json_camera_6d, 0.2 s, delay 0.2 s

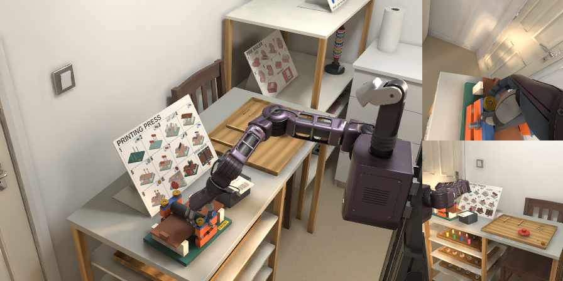R -32 253 1505, 0 84 55, -95 17 -25, 32, tips 13 17 104, 20 61 105, 5 62 105, -8 34 55, -18 33 49. Base. Camera 1153, 0 -84 -55
{"arm": {"position": [-0.032, 0.253, 1.505], "rotation": [0.298, 0.523, -0.798, -0.955, 0.166, -0.247], "gripper": 0.032, "thumb": [0.013, 0.017, 0.104], "index": [0.020, 0.061, 0.105], "middle": [0.005, 0.062, 0.105], "ring": [-0.008, 0.034, 0.055], "little": [-0.018, 0.033, 0.049]}, "base": [0.000, 0.000, 0.000]}

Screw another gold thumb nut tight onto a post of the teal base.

{"arm": {"position": [-0.034, 0.252, 1.504], "rotation": [0.760, 0.356, -0.544, -0.650, 0.406, -0.643], "gripper": 0.032, "thumb": [0.013, 0.016, 0.104], "index": [0.020, 0.061, 0.105], "middle": [0.005, 0.062, 0.105], "ring": [-0.008, 0.034, 0.056], "little": [-0.018, 0.033, 0.050]}, "base": [0.000, 0.000, 0.000]}
